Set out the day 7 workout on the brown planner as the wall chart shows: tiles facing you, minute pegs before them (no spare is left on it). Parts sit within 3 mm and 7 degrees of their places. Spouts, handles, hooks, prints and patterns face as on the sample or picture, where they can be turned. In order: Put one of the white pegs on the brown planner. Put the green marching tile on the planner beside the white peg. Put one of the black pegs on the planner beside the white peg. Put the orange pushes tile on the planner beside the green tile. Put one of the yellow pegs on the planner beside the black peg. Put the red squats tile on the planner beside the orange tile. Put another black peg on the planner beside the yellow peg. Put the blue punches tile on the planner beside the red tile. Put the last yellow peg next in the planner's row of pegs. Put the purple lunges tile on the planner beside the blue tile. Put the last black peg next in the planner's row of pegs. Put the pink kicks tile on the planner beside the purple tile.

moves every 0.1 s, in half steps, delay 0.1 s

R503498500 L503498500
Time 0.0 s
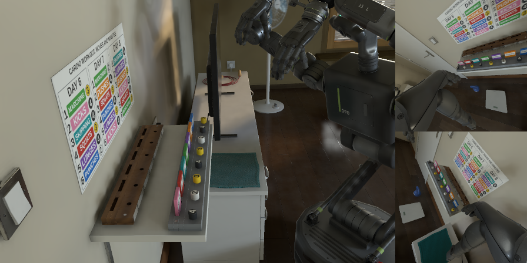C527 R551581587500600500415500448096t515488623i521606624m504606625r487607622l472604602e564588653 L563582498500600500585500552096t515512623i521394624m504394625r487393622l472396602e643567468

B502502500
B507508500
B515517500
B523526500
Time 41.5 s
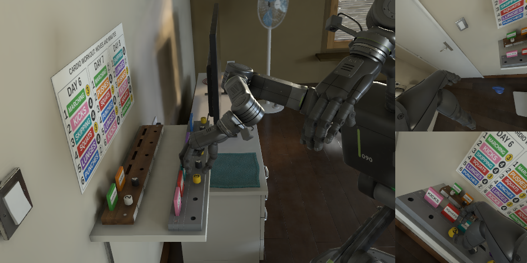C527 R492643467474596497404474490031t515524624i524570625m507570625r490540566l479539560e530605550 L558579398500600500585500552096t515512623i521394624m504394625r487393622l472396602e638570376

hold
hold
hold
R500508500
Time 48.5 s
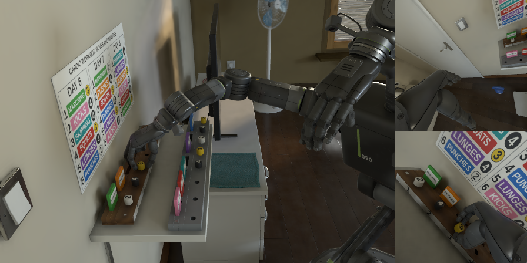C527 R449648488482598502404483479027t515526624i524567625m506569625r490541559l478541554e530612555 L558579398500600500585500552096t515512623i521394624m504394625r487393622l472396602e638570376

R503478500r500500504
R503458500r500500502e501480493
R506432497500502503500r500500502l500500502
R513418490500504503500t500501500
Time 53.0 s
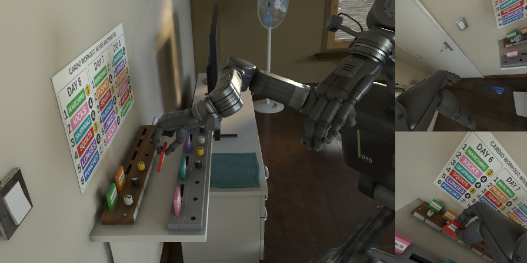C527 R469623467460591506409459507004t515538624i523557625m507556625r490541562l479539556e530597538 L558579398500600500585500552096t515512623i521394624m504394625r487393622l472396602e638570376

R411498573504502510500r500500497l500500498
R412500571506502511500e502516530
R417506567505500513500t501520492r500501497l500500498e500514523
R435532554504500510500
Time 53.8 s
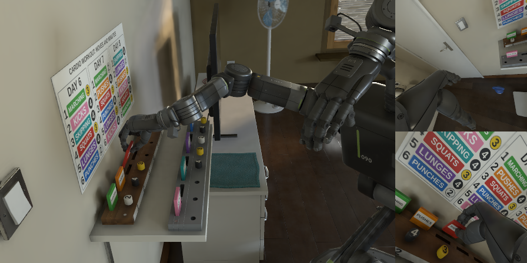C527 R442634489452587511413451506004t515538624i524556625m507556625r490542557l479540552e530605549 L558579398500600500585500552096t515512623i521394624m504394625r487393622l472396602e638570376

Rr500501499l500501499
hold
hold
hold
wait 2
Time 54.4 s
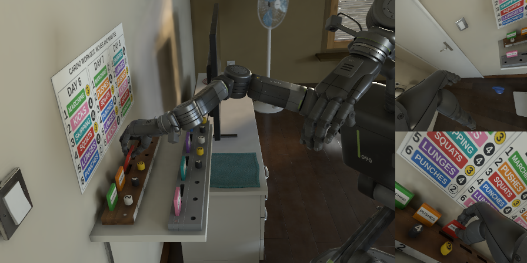C527 R442637488452587511413451506004t515538624i524556625m507556625r490543556l478542551e530607550 L558579398500600500585500552096t515512623i521394624m504394625r487393622l472396602e638570376

R504494496
hold
hold
hold
R500500500503500489500
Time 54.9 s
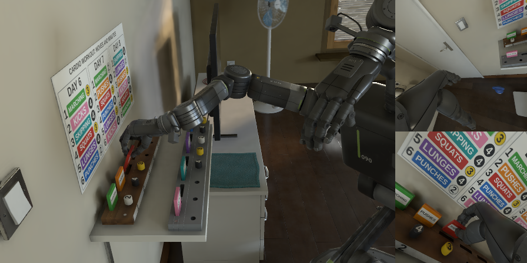C527 R442637488452587511413451506004t515538624i524556625m507556625r490543556l478542551e530607549 L558579398500600500585500552096t515512623i521394624m504394625r487393622l472396602e638570376

R500504500504500479500
R499504499502500480500
R501504499
R506502497
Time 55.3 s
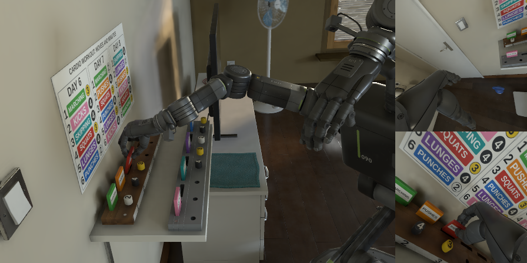C527 R442638488461591512408461505004t515538624i524556625m507556625r490543556l478542551e529606547 L558579398500600500585500552096t515512623i521394624m504394625r487393622l472396602e638570376

R510500496
R510498496
R507498496
R500498497497500492500
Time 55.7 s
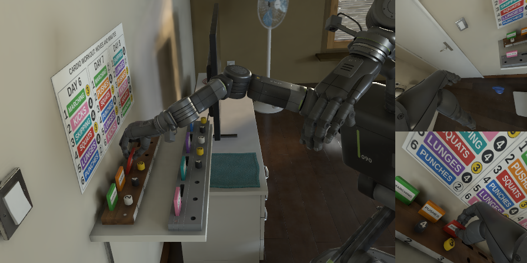C527 R443639487462591512408461505004t515538624i524556625m507556625r490543556l478542551e529606547 L558579398500600500585500552096t515512623i521394624m504394625r487393622l472396602e638570376

R492500500494498483500
R483502506491498480500i499491497m498490496
R482508507493498485500
R489504506494500492500
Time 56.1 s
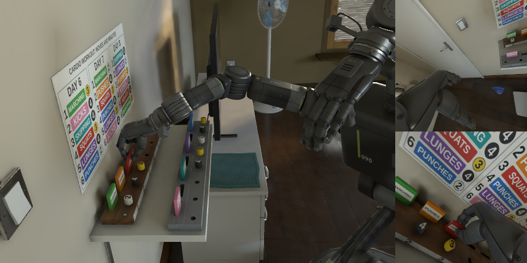C527 R441640488471595508405471506004t515537624i524556625m507556625r490543556l478542551e529606545 L558579398500600500585500552096t515512623i521394624m504394625r487393622l472396602e638570376

hold
hold
hold
R497506503497498500500
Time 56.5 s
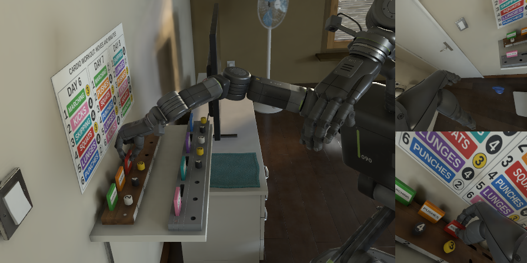C527 R440641488474596506404473506004t515537624i525556625m506556625r490543556l478542551e528607544 L558579398500600500585500552096t515512623i521394624m504394625r487393622l472396602e638570376

R492512506496498502500t501515495i498494498m500492497
R492510506t500505498i499498499m500497499
R496500502499500501500t500499500i500501500m500501500
Rt500498500
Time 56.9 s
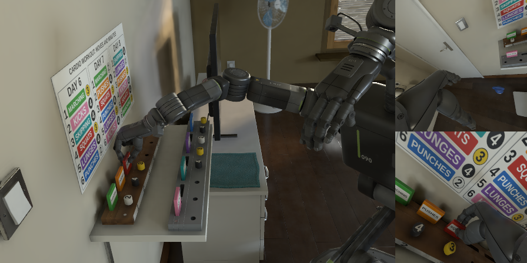C527 R438643489473596504404473506005t515537624i524557625m506557626r490543556l478542551e528608545 L558579398500600500585500552096t515512623i521394624m504394625r487393622l472396602e638570376

R503498500t500498500i500502500m500502499
Rt500498500i500502500m500502500
Rt500496500i500505500m500505500r500499501l500499501
Rt500496500r500497503
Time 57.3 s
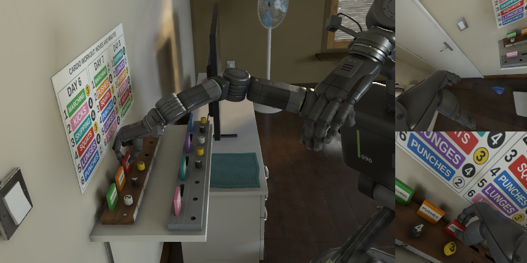C527 R438643489473596504404473506010t515534624i525559625m506559625r490543556l478542551e528608545 L558579398500600500585500552096t515512623i521394624m504394625r487393622l472396602e638570376

Ri499503500r500498506l500498505
Rr500499504
R503494500r500500503
R503480500r500500502l501499503
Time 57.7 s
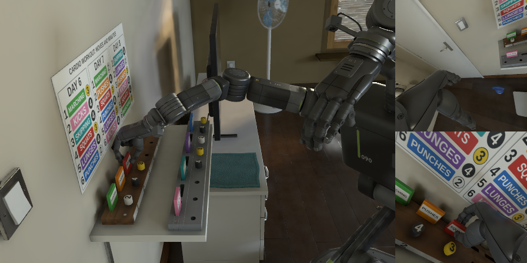C527 R438643489473596504404473506017t515531624i524563625m506563626r490540561l478539555e528608545 L558579398500600500585500552096t515512623i521394624m504394625r487393622l472396602e638570376

R507462498t500497500i500503500m500503500l501499503
R530446498499496499500t500493500i500507500m500507500r500500502
R556442496499492499500i500507500r500500502
R583458497497490500500r500500502l500500501
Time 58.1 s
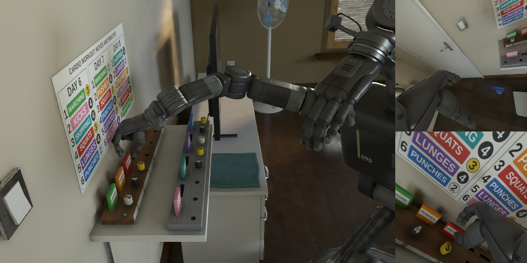C527 R441636489474596503404473505025t515527624i524567625m506567626r490540563l479538558e529606546 L558579398500600500585500552096t515512623i521394624m504394625r487393622l472396602e638570376

R602482495500490500500r500500502
R610498498499490499500r500500502l500501501
R613498495499492499500e522496549
R616498495499492499500
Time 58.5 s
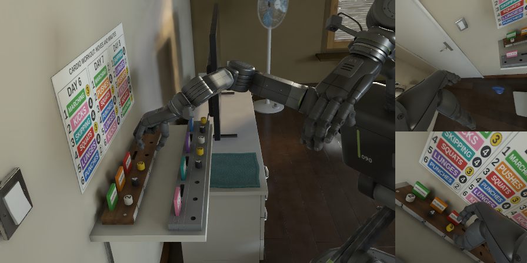C527 R460632488473596500404473498031t515524624i524570625m506570626r490540566l478539559e533605557 L558579398500600500585500552096t515512623i521394624m504394625r487393622l472396602e638570376

R614498493500492497500
R613500495500490497500
R609504493500490497500
R590526495
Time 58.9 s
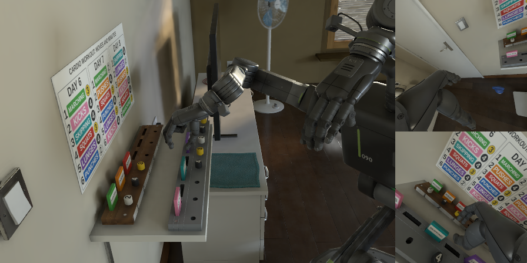C527 R483632487473596498404473493031t515524624i524570625m506570626r490540566l478539560e537605565 L558579398500600500585500552096t515512623i521394624m504394625r487393622l472396602e638570376

R566550497499496499500
R535558498
R514548500
R504526498
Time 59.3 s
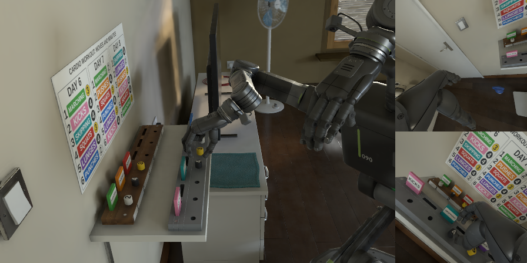C527 R494641486473596497404473490031t515524624i524570625m506570626r490540566l478539560e539608569 L558579398500600500585500552096t515512623i521394624m504394625r487393622l472396602e638570376

R504508498
hold
R503498500
hold
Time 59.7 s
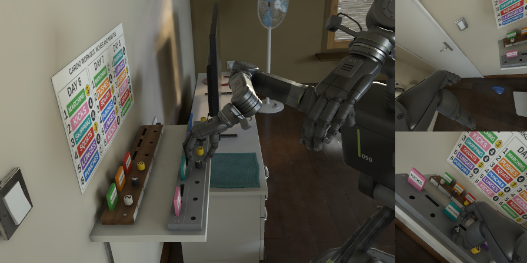C527 R494644486474596497404474490031t515524624i524570625m506570626r490540566l478539560e538609569 L558579398500600500585500552096t515512623i521394624m504394625r487393622l472396602e638570376

hold
hold
hold
R501498501
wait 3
R501508499
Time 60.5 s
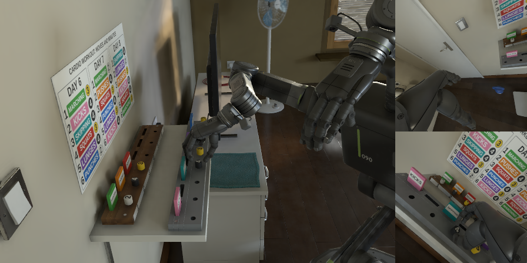C527 R494644486474596497404474490031t515524624i524570625m506570626r490540566l478539560e538610569 L558579398500600500585500552096t515512623i521394624m504394625r487393622l472396602e638570376

R503518500t500502500i500497500m500497500
R503520500t500504500i500495500m500494500
R503512500
Rt500504500i500495500m500494499
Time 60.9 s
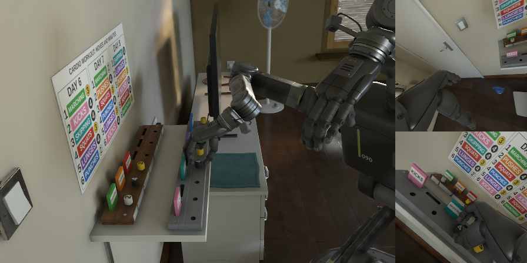C527 R493647486474596497404474490025t515526624i524567625m506566626r490540566l478539560e538611569 L558579398500600500585500552096t515512623i521394624m504394625r487393622l472396602e638570376

Rt500503500i500495500m500494499
Rt500503500i500495500m500495500
Rt500501500i500495500m500495500
Rt500499500i500495500m500501500
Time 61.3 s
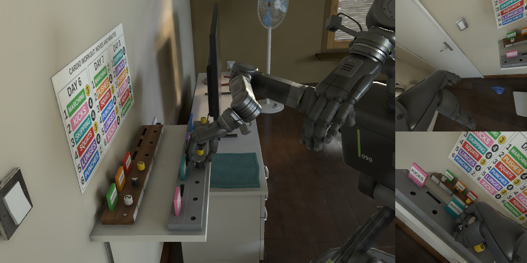C527 R494648486474596497404474490018t515528624i524562626m506561626r490540566l478539560e538611569 L558579398500600500585500552096t515512623i521394624m504394625r487393622l472396602e638570376

R501496499t500501500i500499500m500499500
R503480500t501510498i499497499m500496498r500500499l500500499e503486497
R503458500t502517496i499495498m500492497r500500497l501500497
R503430500t501514496m500493497
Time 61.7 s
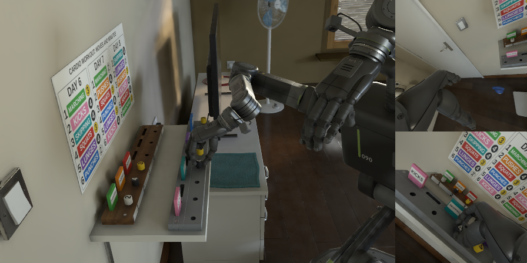C527 R494646486474597497404474490016t515529624i524560626m506560625r490540566l478539559e538610569 L558579398500600500585500552096t515512623i521394624m504394625r487393622l472396602e638570376

R499416501501500501500t501515496i499493498r500500497
R480418512503498506500m499493497r500500497l501500498
R455434524505498513500t501514496r500500497l500500498
R429464540505498515500r500500497l500500498
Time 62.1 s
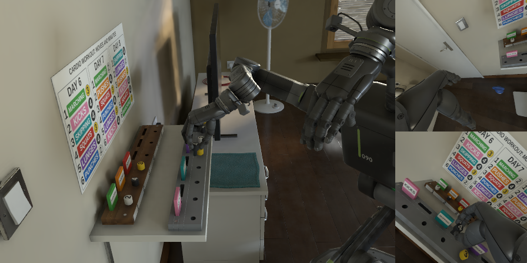C527 R491631488472596498405472489014t515530624i524559626m506560625r490540562l479539556e539606569 L558579398500600500585500552096t515512623i521394624m504394625r487393622l472396602e638570376

R413488550505500515500t501515495i498493497m500492497r500500497l500500498
R405504556505500513500l500501498
R402506556503498514500t501517494i498492496m500492496r500501497l500501498e510520521
R404506554503498514500t502519494i499491497m500491496l500501498
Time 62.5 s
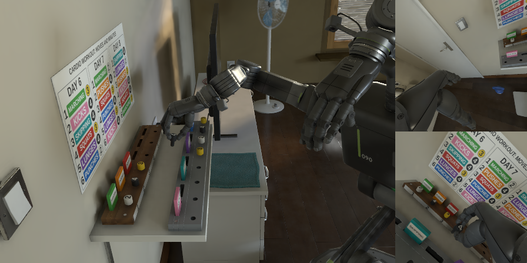C527 R473629498463593501408464488014t515530624i523559625m506559625r491540559l479540553e541609573 L558579398500600500585500552096t515512623i521394624m504394625r487393622l472396602e638570376

R408510553505498515500t502520493m499490495
R423532546505500513500r499501499l500501499
R443554534502500510500i498491497l500501499
R469560518
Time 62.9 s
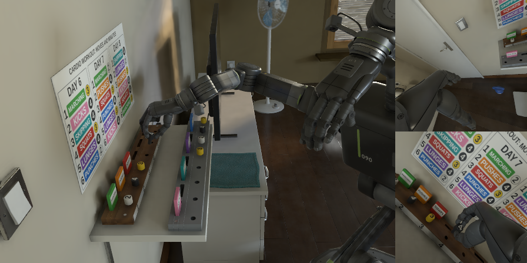C527 R455634508456590503411456486013t515531624i524559625m506559625r490541557l478541552e542613575 L558579398500600500585500552096t515512623i521394624m504394625r487393622l472396602e638570376

R489550506t501516495i498492497m500492497r500501499
R501526499t500513496i499493497m501494497
R506508497r500502499
Ri499494498
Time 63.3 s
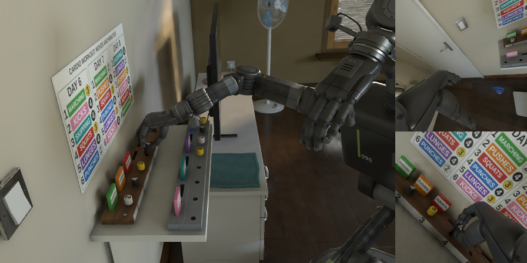C527 R452642509454589503412455486014t515530624i524559625m506559625r490542556l478542551e542616576 L558579398500600500585500552096t515512623i521394624m504394625r487393622l472396602e638570376

hold
hold
R500500500499500499500
R499504501497502497500
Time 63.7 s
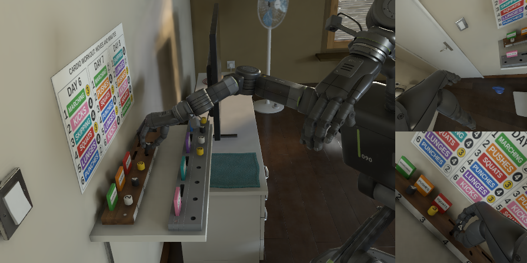C527 R452642509454589503412455486014t515530624i524560625m507560625r490543556l478542551e542616577 L558579398500600500585500552096t515512623i521394624m504394625r487393622l472396602e638570376

R500506500497502497500
R503506500
R506502500
R508500500
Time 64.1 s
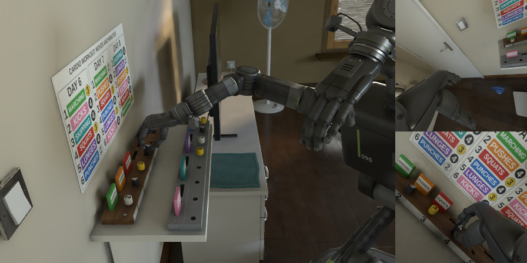C527 R452644509456590501411456487014t515530624i524560625m507560625r490543556l478542551e542617576 L558579398500600500585500552096t515512623i521394624m504394625r487393622l472396602e638570376

R508498500
R508498500500500497500
R500498500500500486500
R492500500499500475500
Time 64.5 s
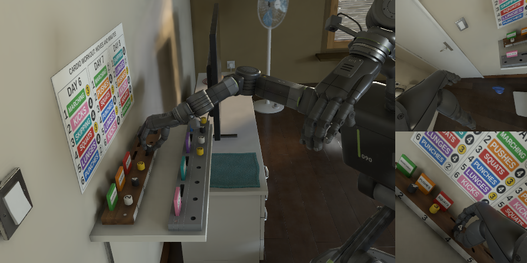C527 R453645510457590501410457487014t515531624i524560625m507560625r490543556l478542551e542617577 L558579398500600500585500552096t515512623i521394624m504394625r487393622l472396602e638570376

R486502500499500469500t501515496i498493498
R486504500498500470500t502517495i498492497m499492497e482480472
R493502499498500482500t502518494m499491497e488486480
hold
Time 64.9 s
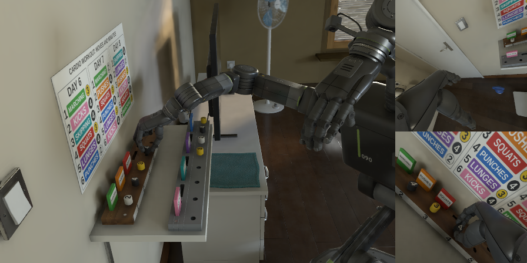C527 R450646510476597500404476488014t515530624i523559625m506559625r490543556l478542551e539614572 L558579398500600500585500552096t515512623i521394624m504394625r487393622l472396602e638570376

Rt501514496i499494498m500493498
hold
hold
hold
